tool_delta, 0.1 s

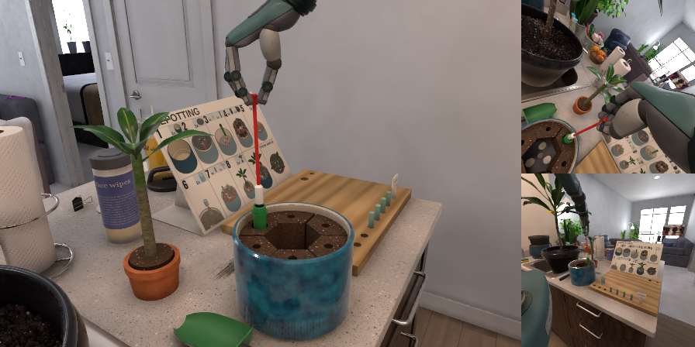R -13 95 577, 0 100 0, -99 0 15, 4, tips 15 35 124, 24 53 125, 6 55 125. Base. Camera 1358, -1 36 93, 100 3 0

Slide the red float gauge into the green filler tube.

R500500500500500500496t500505499i500498499m500498499 B500500500
